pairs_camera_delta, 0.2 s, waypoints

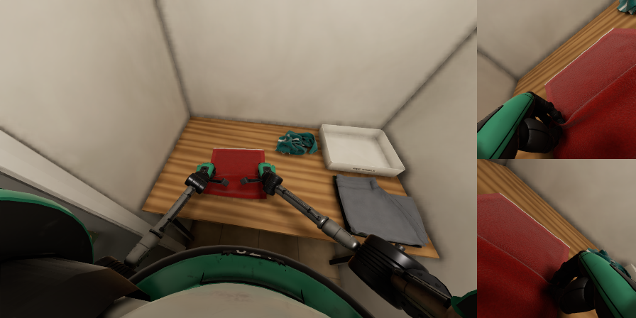R 110 87 791, 0 46 89, 3 -89 46, 0, tips 15 47 121, 20 60 126, 3 55 125, -13 52 122, -28 54 109. L -134 88 794, 0 47 88, -4 88 -47, 0, tips 15 -49 121, 24 -60 126, 3 -57 124, -13 -53 121, -28 -56 109. Base. Head 9 52. Camera 709, 0 -61 -79

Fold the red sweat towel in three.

R: position x=+0 y=+0 z=+0 rotation rx=+0.0 ry=+0.1 rz=+0.0 grip=+27 thumb thumb_x=+0 thumb_y=-24 thumb_z=+3 index index_x=+1 index_y=+12 index_z=-1 middle middle_x=+1 middle_y=+14 middle_z=+0 ring ring_x=+0 ring_y=+20 ring_z=+0 little little_x=+0 little_y=+20 little_z=+1 | L: position x=-1 y=+0 z=+0 grip=+27 thumb thumb_x=+0 thumb_y=+26 thumb_z=+3 index index_x=-2 index_y=-11 index_z=-1 middle middle_x=+1 middle_y=-15 middle_z=+1 ring ring_x=+0 ring_y=-19 ring_z=+1 little little_x=+0 little_y=-19 little_z=+1 | base forward=+0 left=+0 turn_left=+0.0 | head pan=+0.0 tilt=-0.1
